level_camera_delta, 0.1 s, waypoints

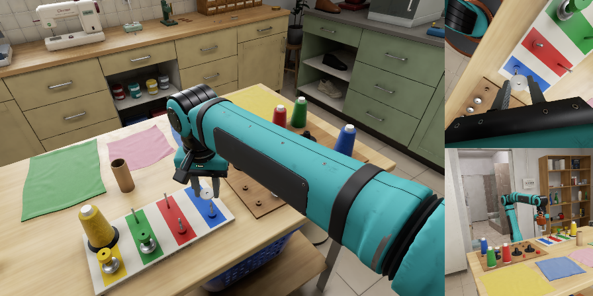R -63 479 432, 1 100 1, -99 1 13, 35. Camera 579, -3 63 78, 100 6 0

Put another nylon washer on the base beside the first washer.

R447503462499504501490
